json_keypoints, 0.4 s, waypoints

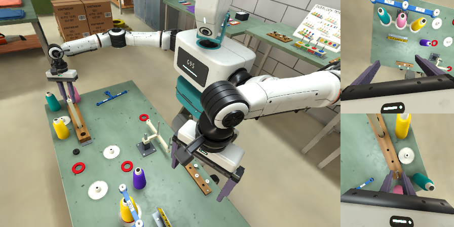R 630 -390 818, 9 16 -98, 87 -50 0, 29. L 409 390 1048, 0 0 -100, 34 -94 0, 128. Base. Camera 610 525 1499, -42 -58 -70, -84 53 6
{"right": {"points": [620.1, -409.0, 936.2, 609.1, -378.1, 818.2, 651.8, -402.5, 818.1]}, "left": {"points": [409.3, 390.3, 1167.9, 434.5, 320.7, 1048.0, 384.1, 459.8, 1047.9]}, "base": [0.0, 0.0, 0.000]}

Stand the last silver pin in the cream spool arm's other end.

{"right": {"points": [619.9, -407.9, 928.2, 621.7, -385.2, 809.9, 639.3, -395.2, 810.0]}, "left": {"points": [409.8, 390.6, 1167.6, 434.0, 320.7, 1047.5, 384.7, 460.3, 1047.6]}}
